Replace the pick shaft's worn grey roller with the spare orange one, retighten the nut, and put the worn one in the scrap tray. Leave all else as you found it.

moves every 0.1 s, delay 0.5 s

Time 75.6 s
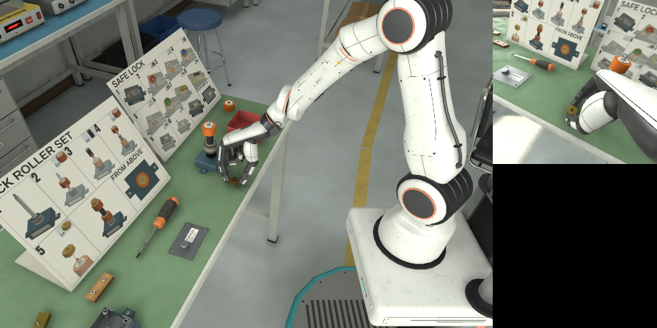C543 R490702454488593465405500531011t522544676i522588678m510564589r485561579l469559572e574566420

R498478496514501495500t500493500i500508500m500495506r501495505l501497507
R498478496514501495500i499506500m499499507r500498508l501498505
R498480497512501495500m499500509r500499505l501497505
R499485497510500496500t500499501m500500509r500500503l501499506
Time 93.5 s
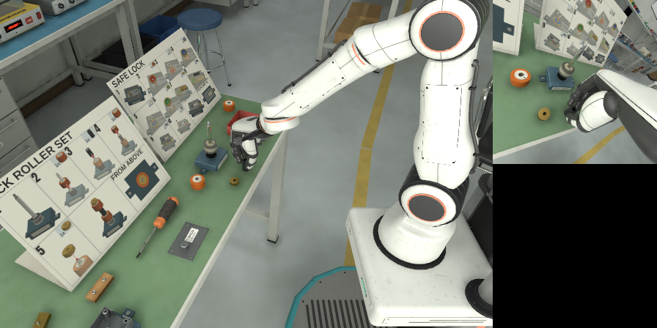C543 R499697469500600500450500587017t521546677i534585678m509585678r485560580l469559572e580559403

R501498500r500500503l500500502
R501491500r500500503l500500502
R500483501500499499500t501500500r500500503l500500502
R497475506500496499500r500500503l501500502
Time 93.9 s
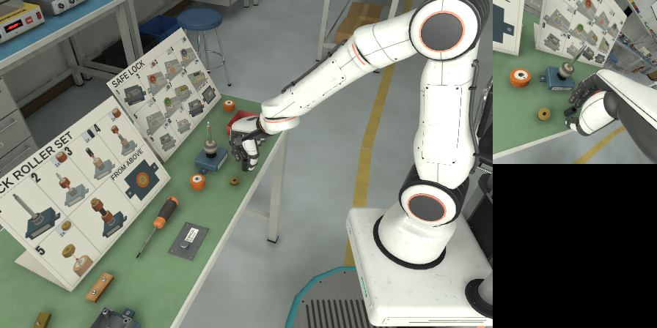C543 R499697469499600500450500587036t521538677i534595678m509595678r486557586l469556578e580559403

R495471512499493500500r500500503l501500502
R489471518499491500500t500494500i500506500m500505500l501500503
R483475523500491500500t500490500i500510500m500510500
R475479523500491500500
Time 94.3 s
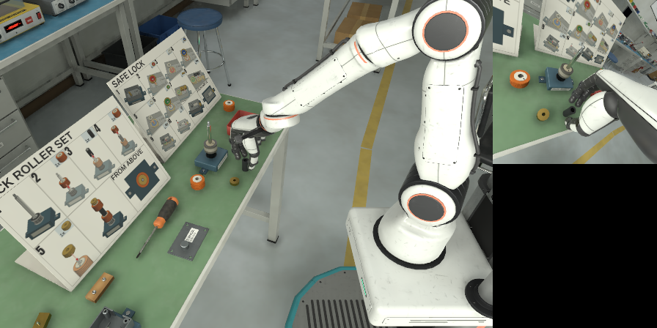C543 R499694469500600500450500587038t521537677i533596678m509596678r486558590l469556581e581559402

R466482519500490500500
R460489512500489500500
R458499502501489501500
R466509494501491501500
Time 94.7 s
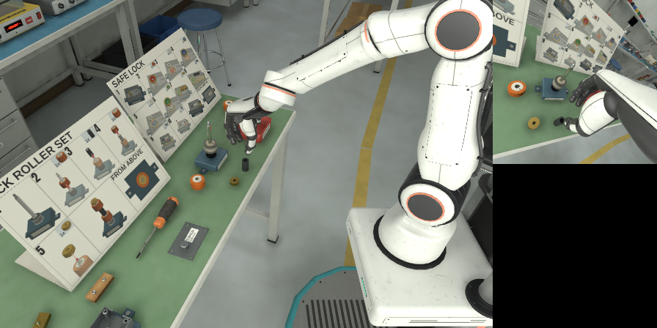C543 R495683475500600500441500581044t521534677i533599678m509599678r486557593l470556584e585558400

R478517492501493501500
R490521495500496501500t500506500i500494500m500496500
R498519497t500512500i500489500m500490500
R501514498t500513500i500487500m500488500
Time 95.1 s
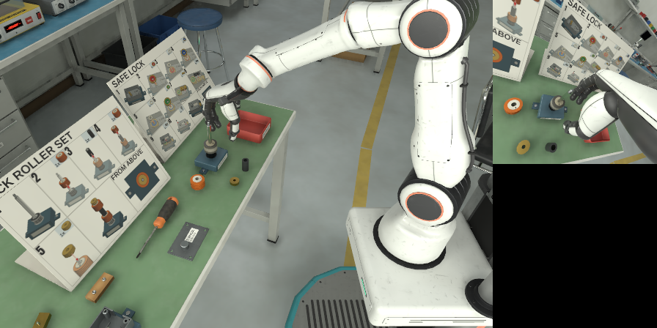C543 R479677482501600499430501571057t521527677i533606678m509606678r486557594l470556585e578560407

R501507499t500510500i500493500m500488500
R501503499t500498499m500495500
Rt500503499i500497499m500500499
Rt501510497i499494498m500499498r500500498l500500498
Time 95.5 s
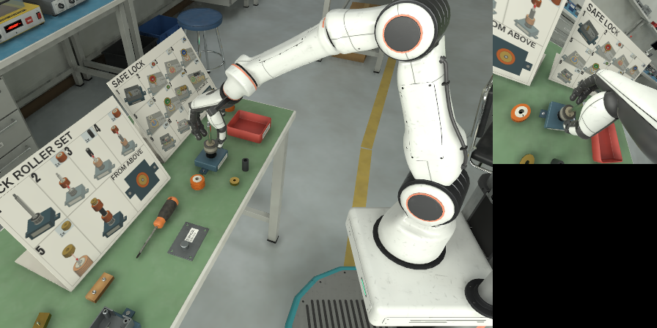C543 R471684479501600499424501565051t521531677i534602678m509604678r486557594l470556585e570564411

Rt501516497i499492498m500496498r500500496l501500496
Rt502517496i499492498m500494498r500500496
R501497500r500500496l501501496
R501488500i499491498r500500496l501501496
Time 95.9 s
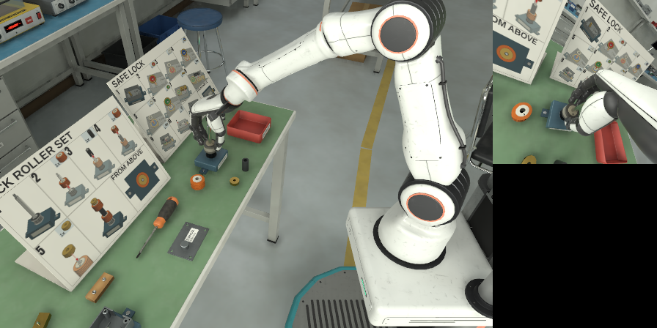C543 R471687479500600500424500565037t521536677i534594679m509593678r486557594l470556585e569565412

R501476500r500501496
R501464499r500501496l500501497
R501457500r500501496l500501497
R500456500
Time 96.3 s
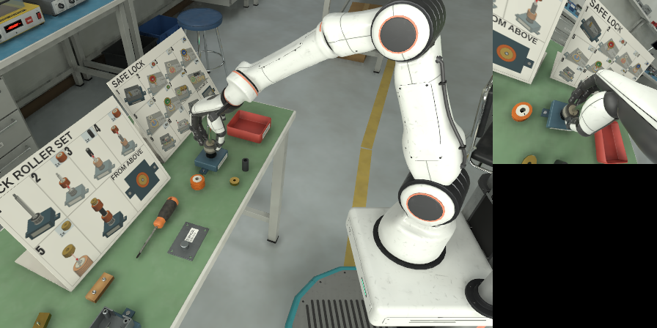C543 R471687479500600500424501565034t521538676i534593678m509594677r486557590l470556581e569565412

R501457500500499500500r499501497l500501497
R501459500
R506467501500498500500t501515497r499502498
R514482503500497500500
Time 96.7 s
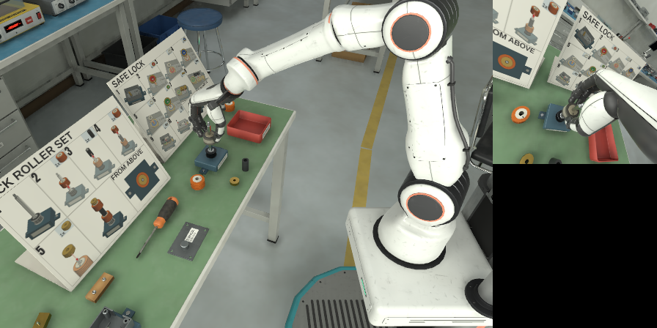C543 R471678479500600500424500565034t521538676i534593678m509594677r486558585l470557577e572563409

R525498505499495500500
R534513508499493500500r500502499l500501499
R539523510500492500500
R539530509500492500500
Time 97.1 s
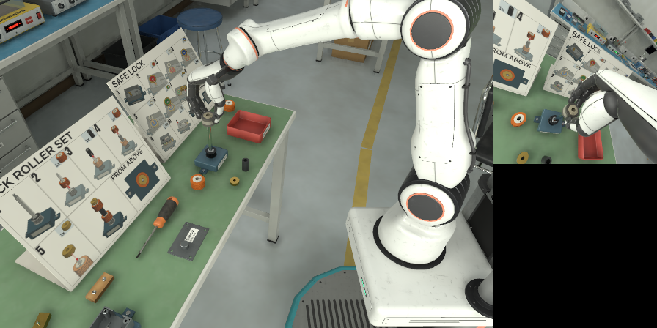C543 R471659479500600500423500564034t521538676i534593678m509594677r486559581l469559573e578560405

R536535508499491500500
R533539507499491499500
R529543506500491499500
R523544505500491500500
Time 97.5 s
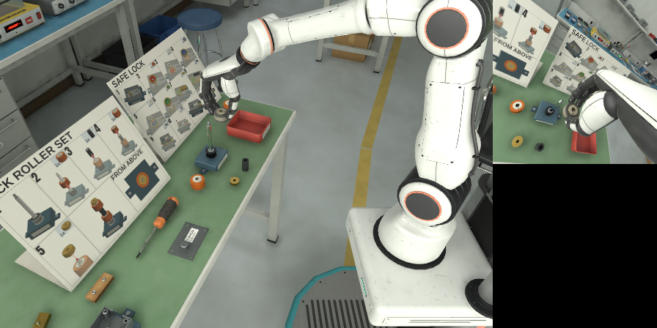C543 R483660482500600500418500557034t521538677i534593678m509594677r486561580l469559572e584559403

R517544504500492500500
R511541502500494500500
R505532500501496500500
R501520499
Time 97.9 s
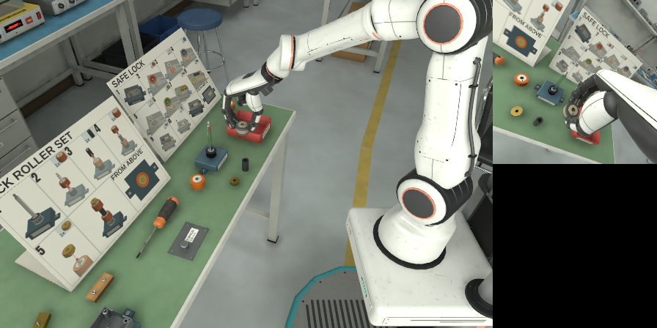C543 R498676486500600499411500545034t521538677i534593678m509594677r486561580l469560572e585559407

R501511499t501509498i499494499m500497499
Rt500502500i500499500m500499500
Rt500499500i500501500m500501500
R500500499t500498500i500501500m500501500
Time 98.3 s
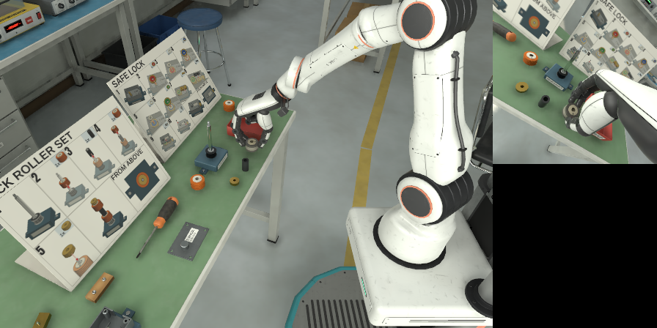C543 R504693488500600499407500536034t521538677i534593678m509594677r486561580l469560572e581562417

Rt500498500i500502500m500502500
Rt500498500i500503500m500503500
Rt500494500i499509499m500508500r500498503l501498503
Rt500491500i499510499m500510500r500497505l500498505
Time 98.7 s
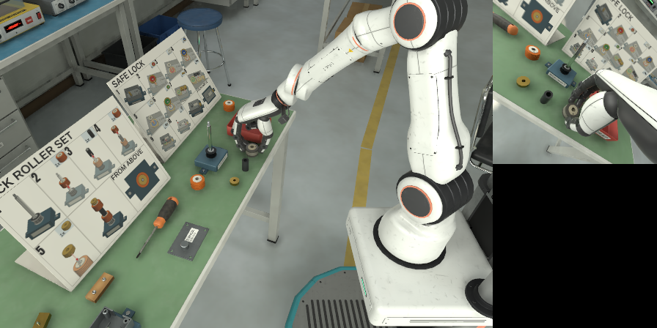C543 R504699488500600500406500535035t521538677i535594679m509594677r486561580l469560572e579564420

Rm500507501r500495506l501497508
Ri500503500r500498508l501498506
Rl500500504
R500495500r500501505l500500502
R500486500500501500500r500500503l501500502
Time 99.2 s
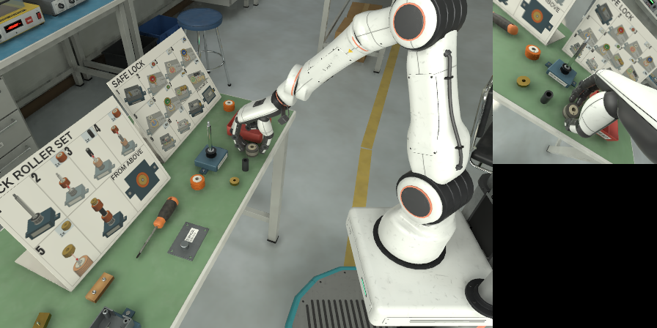C543 R504699488500600500406500535048t521532677i534601678m509601677r486560582l469558574e579564420

R499475504500504500500r500500503l501499503
R496466513500510500500
R493464525500515500500
R489469535500517500500
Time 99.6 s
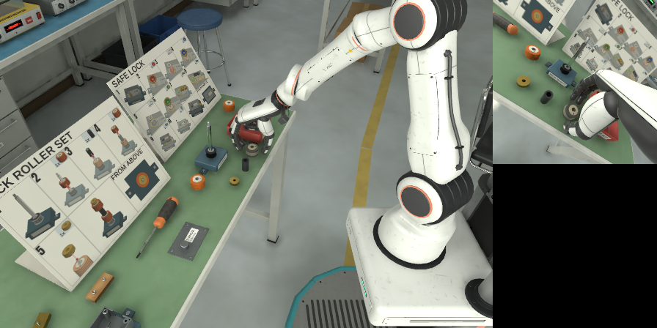C543 R504699488500600500406500535058t521527677i534606678m509606678r486557590l469556581e579564420

R487476542500518499500
R485482547500518499500
R485488548501517500500
R485492549502518500500
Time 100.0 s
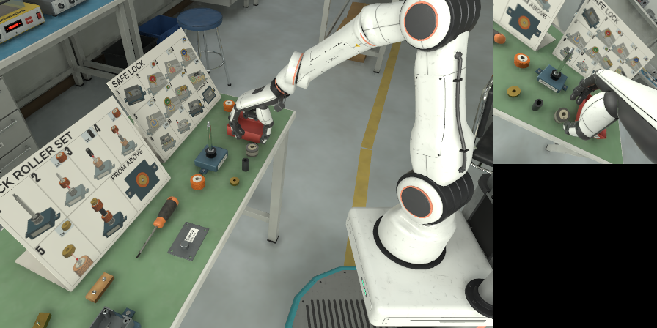C543 R503687492499600500410500544059t521526677i534606678m509606678r486557594l470555584e582562415

R485496548502518500500
R484499549502518500500
R485505549502517500500
R485510548502517500500
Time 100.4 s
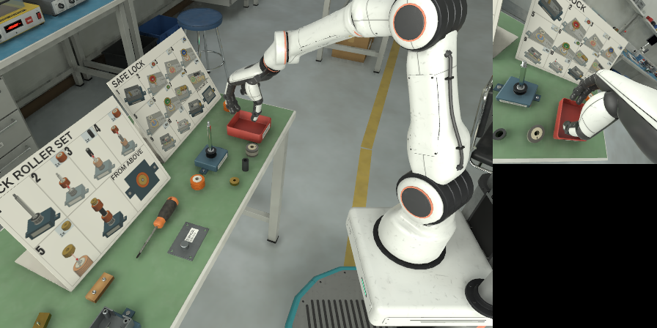C543 R496678511500600498425501566059t521526677i534606678m509606678r486557594l470555584e579564419

R487517544502517499500
R489525537503517499500
R492527526503514500500
R496523513502510500500
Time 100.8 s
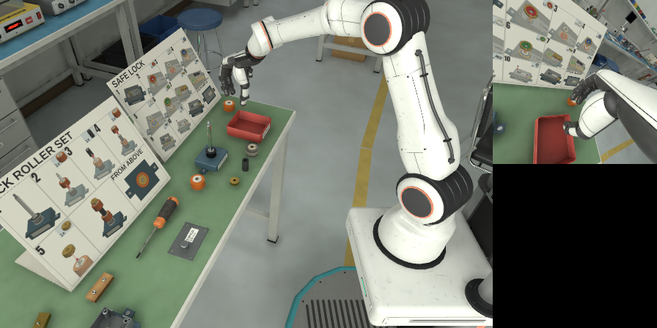C543 R489677532500600498446502584059t521526677i534606678m509606678r486557594l470555584e570572430

R499516505502506500500
hold
hold
hold
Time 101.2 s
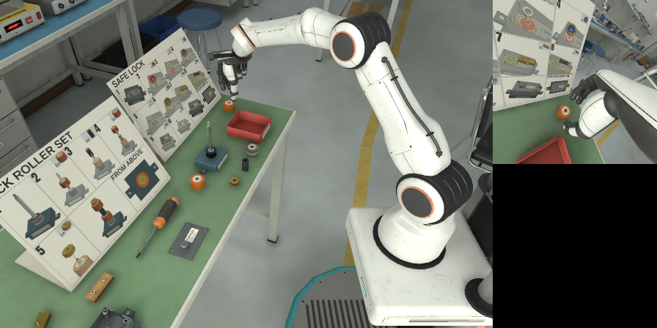C543 R483686550500600498469502595059t521526677i534606678m509606678r486557594l470555584e559586443

hold
R501509498
R501517498t500503500i500498500m500496500
R501521498t500509500i500492500m500491500
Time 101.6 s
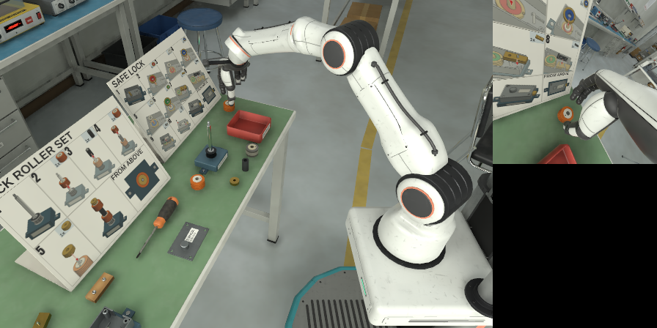C543 R482691553500600499476501597059t521526677i534606678m509606678r486557594l470555584e555592446

R501517499t500512500i500489500m500487500
R501510499t500511500i500488500m500488499
Rt500505500i500495500m500494499
Rt500497499i500499500m500500499
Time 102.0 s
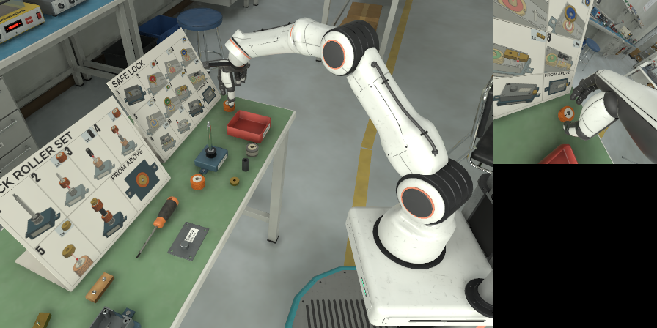C543 R482694553500600500476500597058t521526677i534606678m509606678r486557594l470555584e555592446

R501500499t501506498i499499499m500496498r500500499l500500499
Rt501513497i499496499m500494498r500500496l501501497
Rt502517497i499494499m499492498l501501496
Rt501516497r500500496l501501496
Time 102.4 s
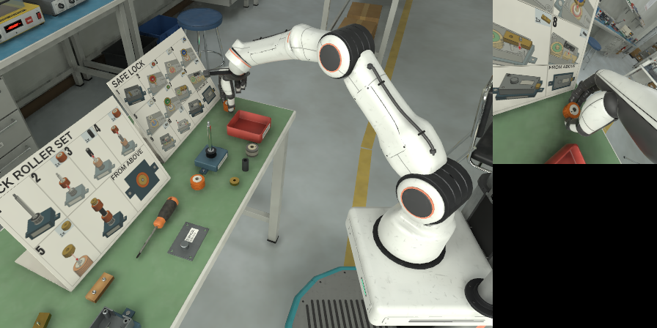C543 R482700553500600500476500597037t521536677i534594678m509594678r486557594l470555584e554595447

Rr500500496l501501497
R501494499500499500500i499493498m500492497r500500496l501501497
R501484499500496500500r500501496l500501497
R500471496501492500500r500501496l500501497
